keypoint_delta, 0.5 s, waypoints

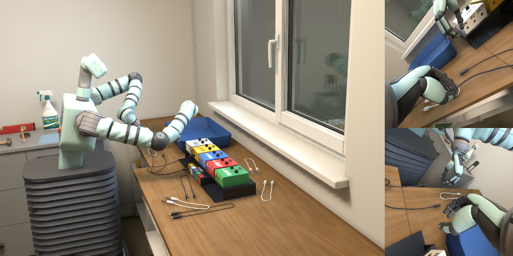R -124 688 2106, 0 100 0, -75 0 67, 20, tips 13 23 104, 20 56 105, 5 55 106. L -291 720 2159, 0 100 -1, -87 -1 -50, 5, tips 13 -30 104, 21 -46 105, 5 -48 105. Base. Camera 804, -2 29 96, 100 5 0

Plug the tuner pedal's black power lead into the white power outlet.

R421536504505501518495501479t500501500i500500500m500500500 L501492506505500505496500502t502481492i497508496m499509495 B500500500
